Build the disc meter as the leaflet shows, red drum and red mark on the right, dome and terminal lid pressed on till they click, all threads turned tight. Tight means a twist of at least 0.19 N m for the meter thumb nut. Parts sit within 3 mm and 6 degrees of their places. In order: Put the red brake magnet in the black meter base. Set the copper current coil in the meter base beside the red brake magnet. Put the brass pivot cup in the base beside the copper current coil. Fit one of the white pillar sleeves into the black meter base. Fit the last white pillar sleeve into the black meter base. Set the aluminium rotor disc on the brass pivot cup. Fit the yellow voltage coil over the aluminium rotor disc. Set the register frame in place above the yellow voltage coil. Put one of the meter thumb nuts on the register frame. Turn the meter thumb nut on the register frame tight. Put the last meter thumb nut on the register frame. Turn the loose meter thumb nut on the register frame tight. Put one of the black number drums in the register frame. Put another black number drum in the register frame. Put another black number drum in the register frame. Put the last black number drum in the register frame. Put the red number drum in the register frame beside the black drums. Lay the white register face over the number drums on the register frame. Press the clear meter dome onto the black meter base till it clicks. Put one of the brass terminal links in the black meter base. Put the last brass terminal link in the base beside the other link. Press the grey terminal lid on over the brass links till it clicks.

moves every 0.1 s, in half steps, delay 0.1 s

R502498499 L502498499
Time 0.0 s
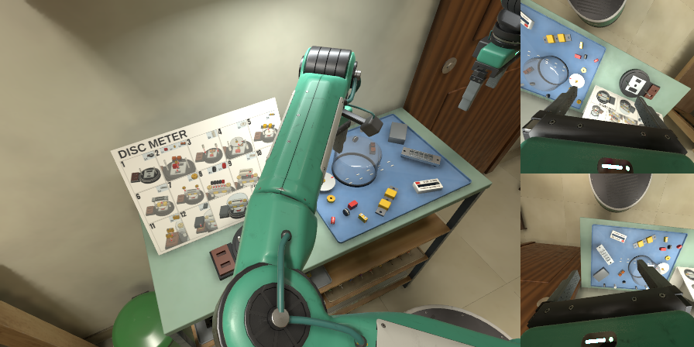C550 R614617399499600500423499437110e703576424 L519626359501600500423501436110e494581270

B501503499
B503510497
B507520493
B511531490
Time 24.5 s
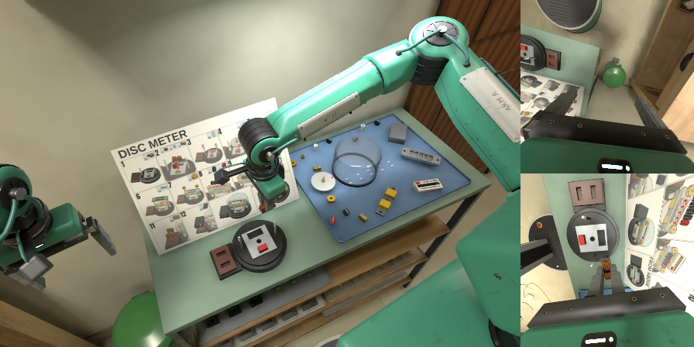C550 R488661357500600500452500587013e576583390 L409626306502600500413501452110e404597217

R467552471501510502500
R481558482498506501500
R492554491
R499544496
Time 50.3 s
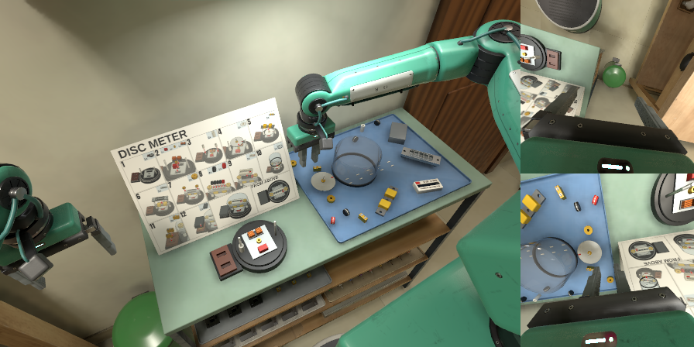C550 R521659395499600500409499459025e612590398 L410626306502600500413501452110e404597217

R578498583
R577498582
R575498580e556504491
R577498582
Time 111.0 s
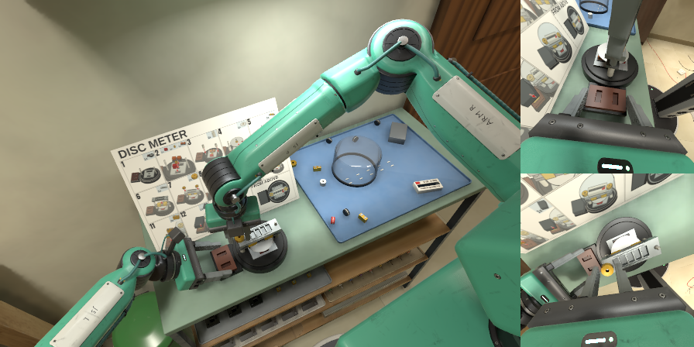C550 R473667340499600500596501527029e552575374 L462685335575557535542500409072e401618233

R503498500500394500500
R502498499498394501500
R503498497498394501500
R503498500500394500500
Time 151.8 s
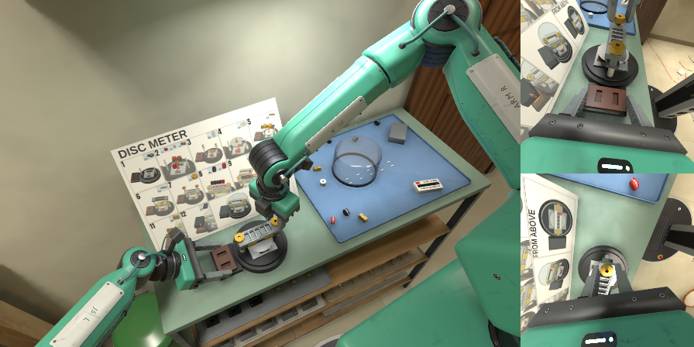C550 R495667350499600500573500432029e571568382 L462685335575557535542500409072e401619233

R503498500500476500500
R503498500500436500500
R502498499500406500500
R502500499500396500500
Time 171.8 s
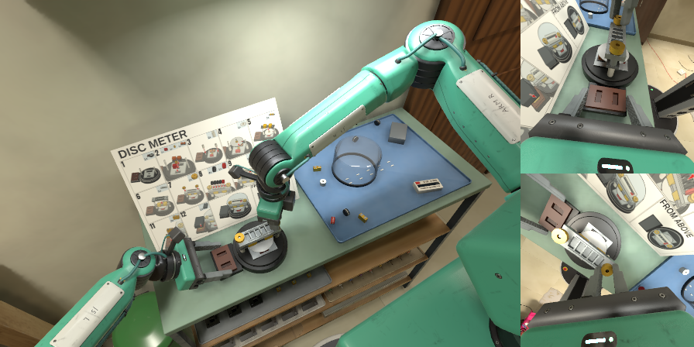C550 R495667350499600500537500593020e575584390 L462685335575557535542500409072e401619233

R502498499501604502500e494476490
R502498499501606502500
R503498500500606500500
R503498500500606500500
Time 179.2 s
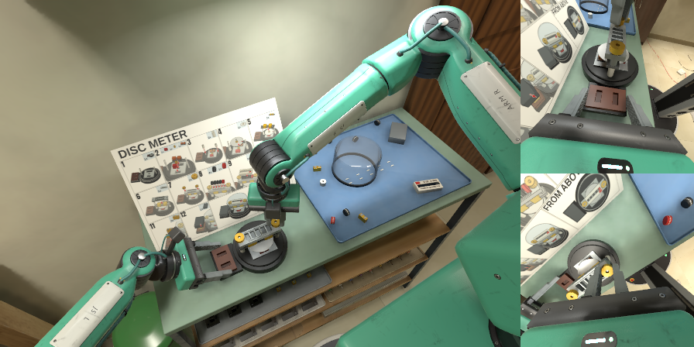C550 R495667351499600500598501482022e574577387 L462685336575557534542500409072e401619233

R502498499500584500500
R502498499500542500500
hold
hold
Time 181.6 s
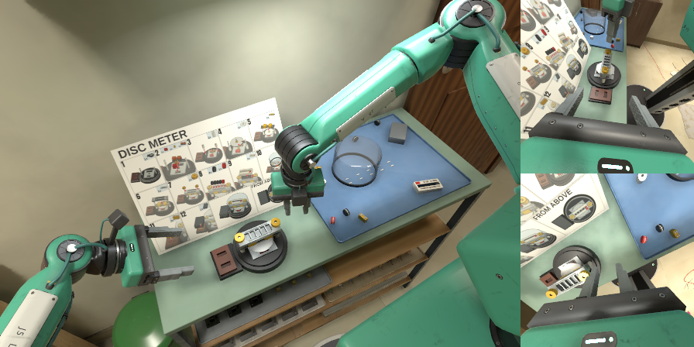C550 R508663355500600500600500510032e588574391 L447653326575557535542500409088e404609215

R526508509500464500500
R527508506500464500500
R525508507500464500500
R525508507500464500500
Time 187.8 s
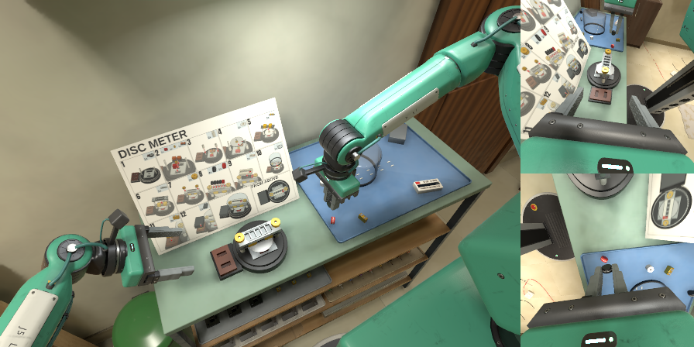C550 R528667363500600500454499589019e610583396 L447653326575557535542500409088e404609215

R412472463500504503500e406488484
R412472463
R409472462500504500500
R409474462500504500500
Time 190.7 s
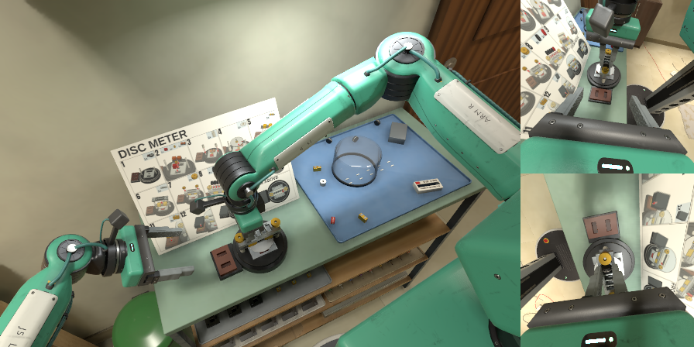C550 R478667343499600500459500591019e559585382 L447653326575557535542500409088e404609215

R503506500
R503506497
R504504499
hold
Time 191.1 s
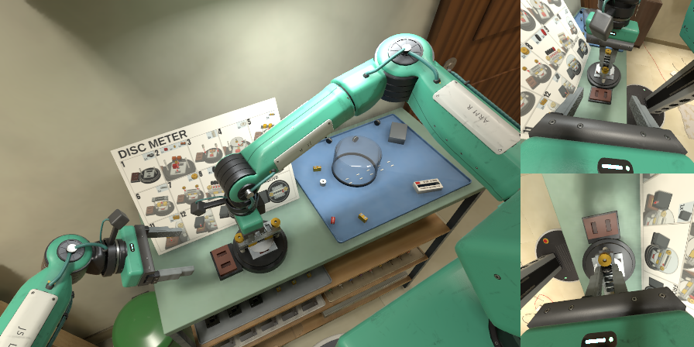C550 R478668343499600500459500591019e559586383 L447653326575557535542500409088e404609215

hold
R503498500500500500510
R503498500500500500506
hold
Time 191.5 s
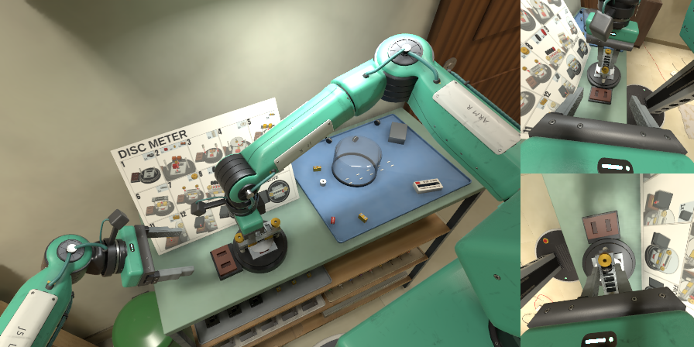C550 R478668343499600500459500591029e559586383 L447653326575557535542500409088e404609215

hold
R502494499
R503478500
R508460503500496500507
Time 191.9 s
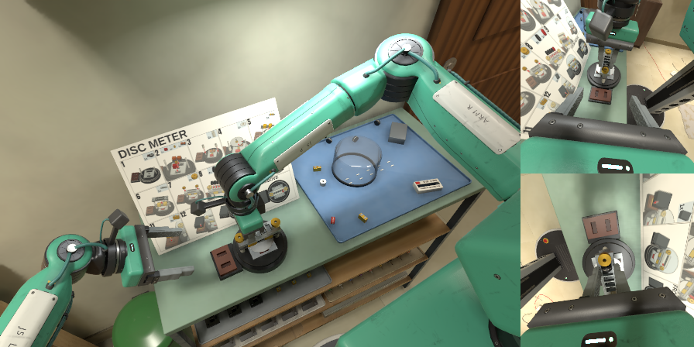C550 R478667343499600500459500591025e559586383 L447653326575557535542500409088e404609215

R527452525500486500500
R546456550500474500500
R561474567500466500500
R566492570500464500500
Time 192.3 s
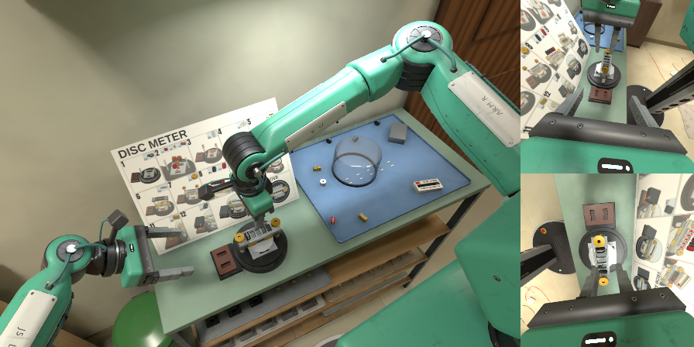C550 R484658350499600500447499585032e567582386 L447653326575557535542500409088e404609215

R565500571499462498500e576508532
R565500571500462497500
R567500571502462499500
R567500571500462500500
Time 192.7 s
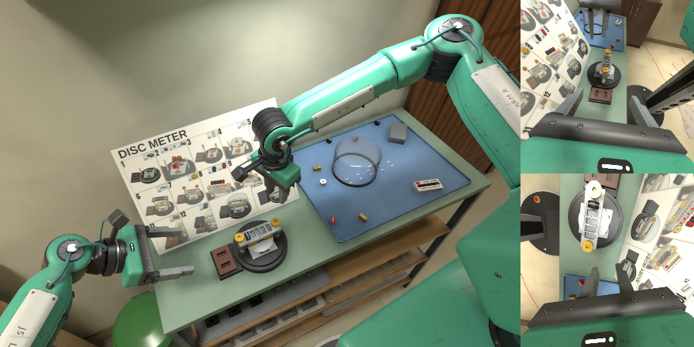C550 R498658366499600500426500567032e584583393 L447653326575557535542500409088e404609215

R566500573500462500500
R566500573500462500500
R565500571500462500500e572510509
R566500573502462499500
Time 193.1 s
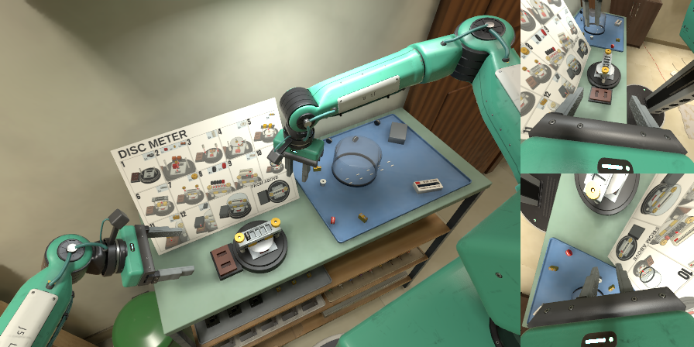C550 R512659382499600500410499543032e601587397 L447653326575557535542500409088e404609215

R565498571502462499500
R567500571500462500500
R566500573500462500500
R566500573500462500500
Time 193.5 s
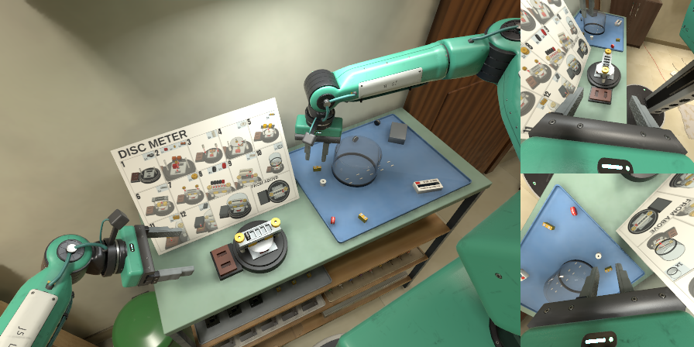C550 R525659397499600500401499516032e617590398 L447653326575557535542500409088e404609215

R565500571502462499500e551508495
R565500571502462499500e547506493
R565498571500462500500e549510492
R565500571500464500500e546514492
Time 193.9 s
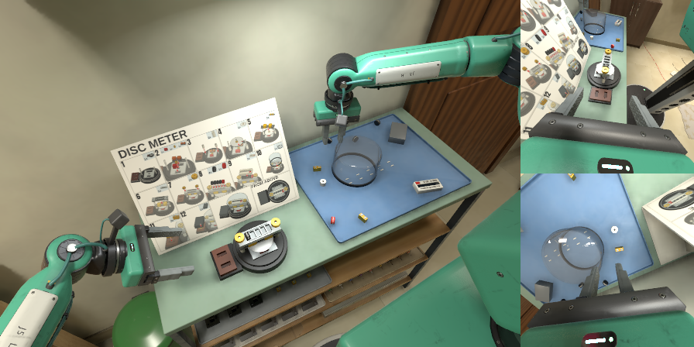C550 R539659413500600500401500488032e629592397 L447653326575557535542500409088e404609215

R565500571500462500500e539514493
R565502571500462500500e536514493
R566510573500462500500e533516492
R563522570502464499500e524518495
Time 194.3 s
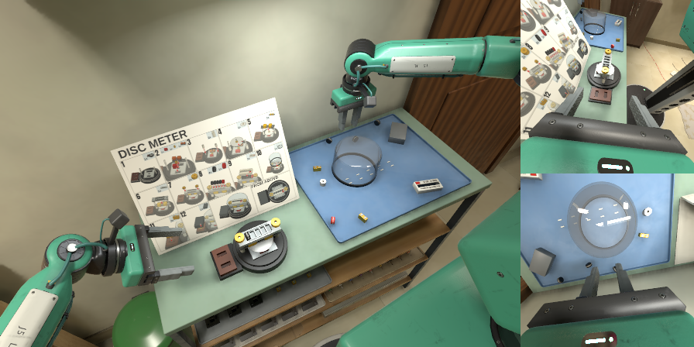C550 R553660429499600500408499461032e639595395 L447653326575557535542500409088e404609215

R553548558502468499500e514524498
R541572544501476502500
R524572524501486502500
R509556508
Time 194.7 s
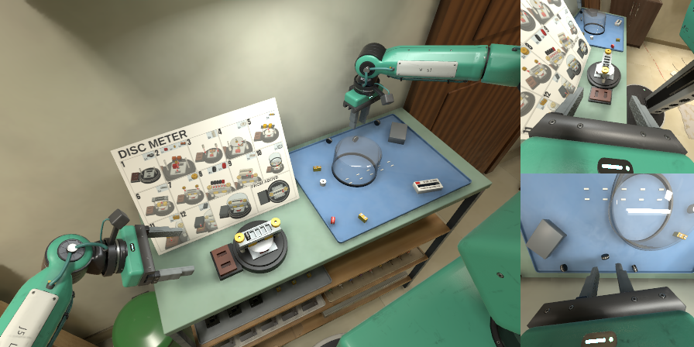C550 R563672441499600500418499443032e643600394 L447653326575557535542500409088e404610215

R502528499
hold
R500498497
hold
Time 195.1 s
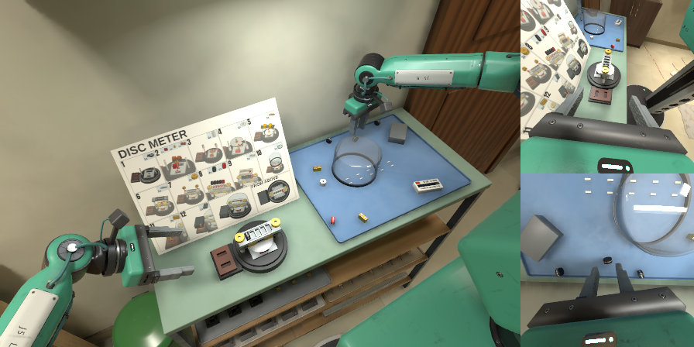C550 R563677441499600501419500442032e643603394 L447653326575557535542500409088e404609215

hold
hold
R500498497
R499498496
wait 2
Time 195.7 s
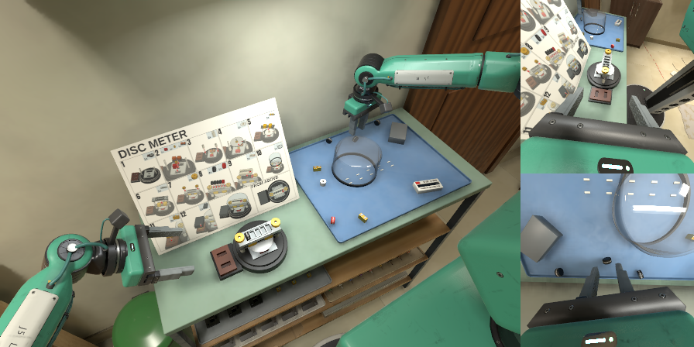C550 R563677441499600501419500442032e643603394 L447653326575557535542500409088e404609215

hold
R502504499
R502512499
R503514500
R503514500
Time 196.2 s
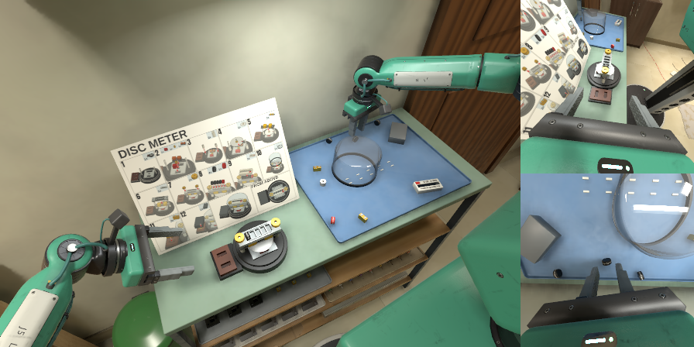C550 R563679441499600501419499442032e643604395 L447653326575557535542500409088e404609215

R502516499
R502520499
R502522499
R502520499
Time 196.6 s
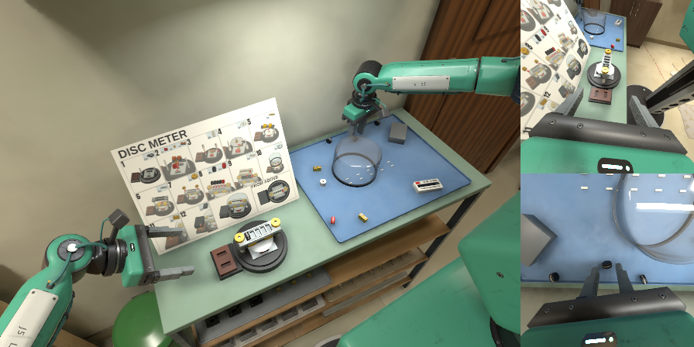C550 R563683441499600501419499442032e643606395 L447653326575557535542500409088e404609215

R502514499
R502506499
hold
hold
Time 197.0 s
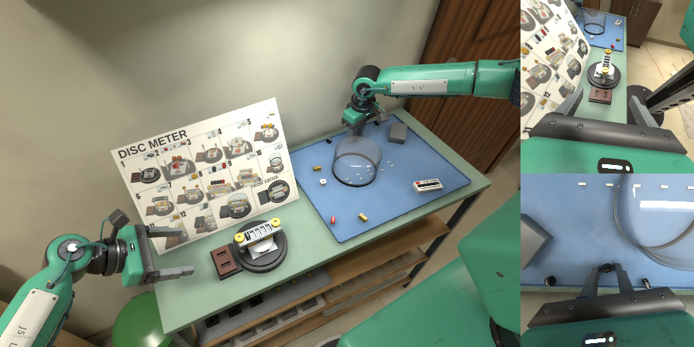C550 R563686441499600501419500442032e642607395 L447653326575557535542500409088e404609215

R502498499500500500495
hold
R502498499500500500495
hold
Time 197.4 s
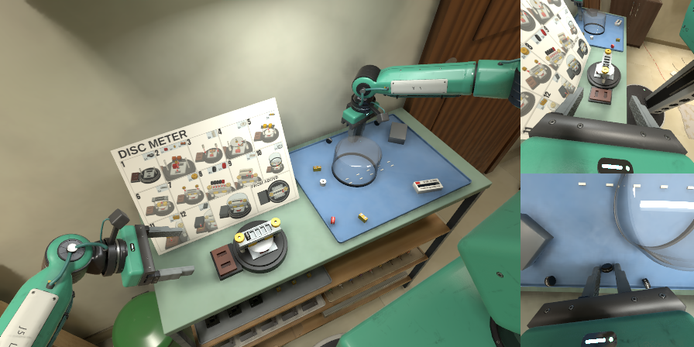C550 R563686441499600501419500442022e642607395 L447653326575557535542500409088e404609215

R502498499500500500495
hold
R502500499500500500495
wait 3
R502478499
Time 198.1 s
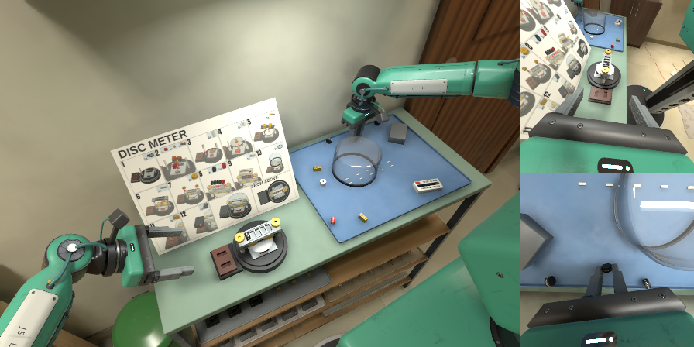C550 R563686441499600500419500442019e642607395 L447653326575557535542500409088e404609215

R500454497
R495426491500504500500
R487408482500508500500e496458498
R473408465500518500500
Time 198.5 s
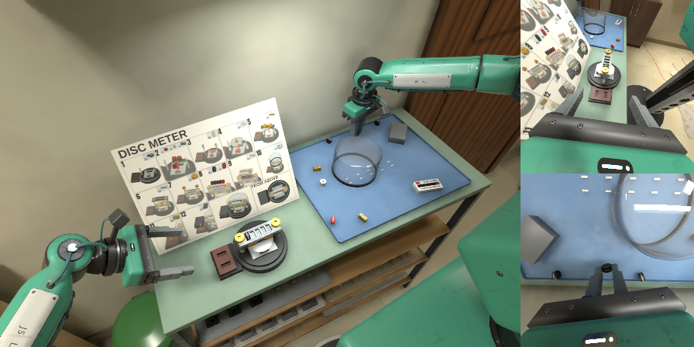C550 R563677440499600501418500443019e643604395 L447653326575557535542500409088e404609215

R458420449500526500500
R449446436499532498500
R445468431499536498500
R444484429500536500500
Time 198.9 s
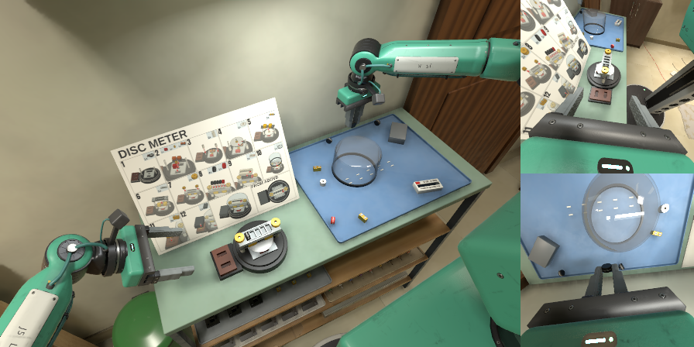C550 R554661431499600501409500458019e641596394 L447653326575557535542500409088e404610215

R442492431500536500500e460484509
R443496428500536500500e453486509
R443498428500536500500e450490509
R444498429498536501500e451490508
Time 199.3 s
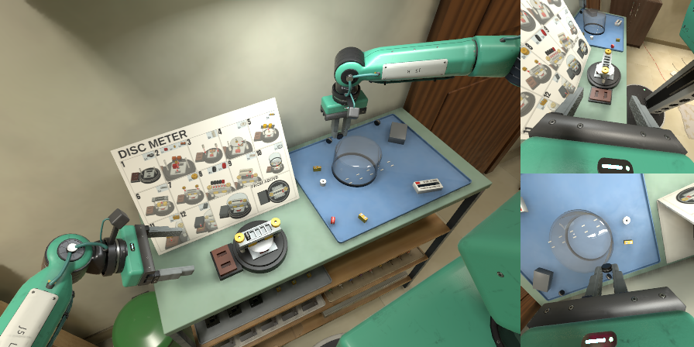C550 R541659416500600501401500484019e632593396 L447653326575557535542500409088e404609215

R445496431498538501500e447488506
R444496429500538500500e441490506
R444498429500536500500e437490504
R442496431500536503500e438488501
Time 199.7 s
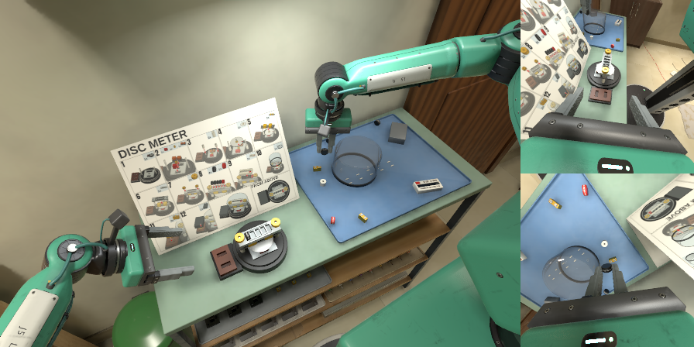C550 R529659401500600500401500512019e621590398 L447653326575557535542500409088e404610215

R444496429500536503500e436488500
R445496431500536500500
R445496431500536500500
R444498429500536500500
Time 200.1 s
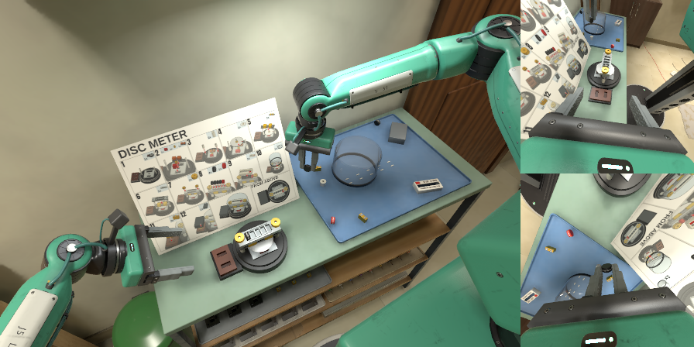C550 R516658386500600500407500538019e607587397 L447653326575557535542500409088e404609215

R444496429500536503500
R444496432500536503500e427486484
R445496431500538500500
R445496431500538500500
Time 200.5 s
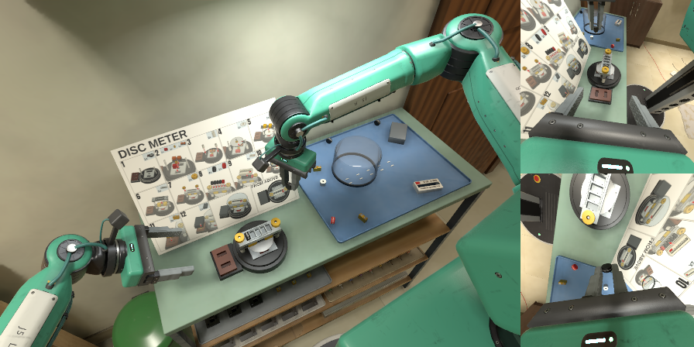C550 R503658371499600500421500561019e592584395 L447653326575557535542500409088e404609215

R444496429501536502500
R444498429500536503500
R444498432500536503500
R451506437501534502500
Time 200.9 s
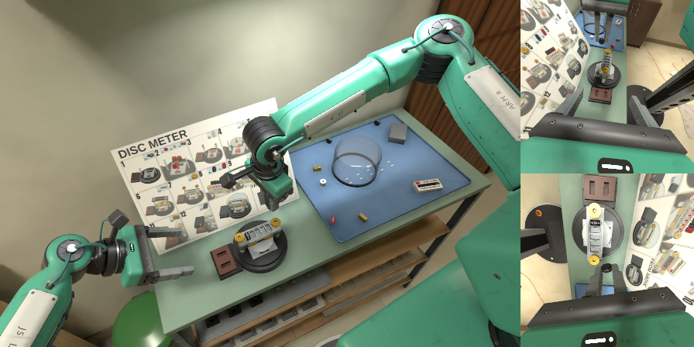C550 R491658356499600500441500581019e576582390 L447653326575557535542500409088e404610215

R457518445501528502500
R475530466498516501500e457512481
R492536488498506501500
R502524499
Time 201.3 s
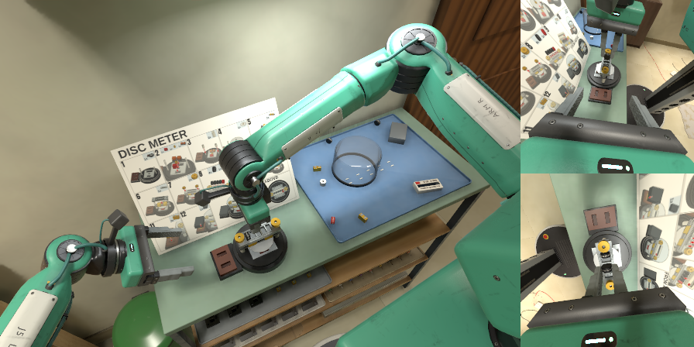C550 R481662344499600500458500591019e563582384 L447653326575557535542500409088e404609215

hold
hold
hold
hold
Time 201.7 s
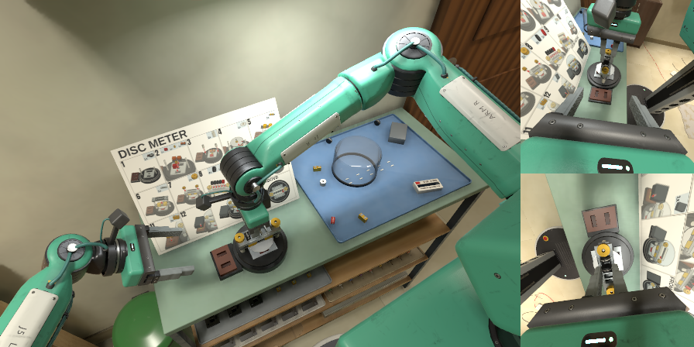C550 R481665344499600500458500591019e562584384 L447653326575557535542500409088e404609215

hold
hold
R506498500
hold
hold
